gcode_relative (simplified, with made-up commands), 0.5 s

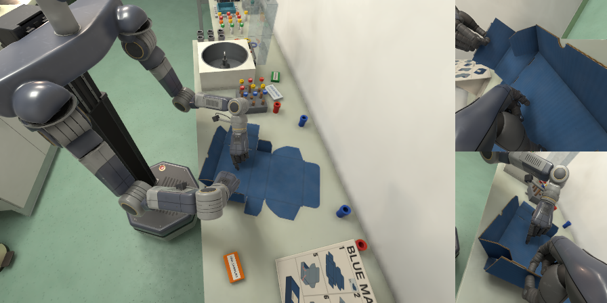R 499 -160 112, 1 7 -100, 8 99 7, 0, tips 16 33 108, 20 47 106, 7 45 63, -10 42 56, -22 42 51. L 513 46 16, 23 1 -97, -4 100 0, 54, tips 11 -1 125, 13 -95 126, 6 -44 73, -10 -40 65, -22 -40 59. Base. Camera 604 -476 838, -15 55 -82, 97 26 0

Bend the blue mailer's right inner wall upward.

T1 G91 G1 X0.2 Y4.3 Z3.1
T1 M100 (thumb) -0.2 -1.1 1.4
T1 M100 (index) -0.2 0.8 0.9
T2 G91 G1 X0.0 Y0.0 Z0.0 A0.0 B0.0 C0.0 S59.5
